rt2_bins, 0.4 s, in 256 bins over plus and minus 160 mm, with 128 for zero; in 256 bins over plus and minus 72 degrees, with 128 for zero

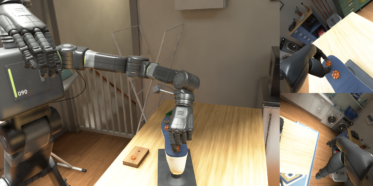R 441 -153 1359, 0 0 -100, 100 0 0, 96, tips 15 -12 123, 21 106 124, 4 106 125, -13 107 122, -28 104 102. L 590 181 1017, 1 0 -100, -32 95 0, 8, tips 14 -32 124, 15 -63 125, 7 -45 63, -10 -43 56, -22 -42 51. Base. Camera 949 -421 1480, -60 72 -35, 78 62 -6

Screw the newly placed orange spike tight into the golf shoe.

0 128 127 128 128 128 128 0 128 128 128 128 128 128 128 128 128 128 128 128 128 128 128 128 127 128 128 127 127 226 127 135 130 128 119 130 128 128 128 128 128 128 128 128 128 128 128 128
